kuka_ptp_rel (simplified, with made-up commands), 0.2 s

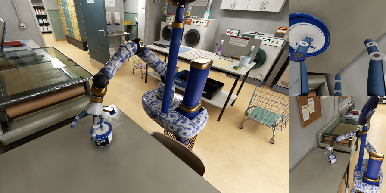R joints -61 42 44 83 -34 40 7, 33 636 149, -12 44 -89, -24 86 46, 142, tips 0 -82 147, 71 41 147, -71 41 146. Torso joints 528. Camera -486 783 669, 59 -59 -55, -69 -72 4

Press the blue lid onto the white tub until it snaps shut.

PTP_REL {A1 -1.03, A2 1.44, A3 -0.85, A4 -0.97, A5 -0.64, A6 -0.47, A7 0.25}
GRIP(141.6)
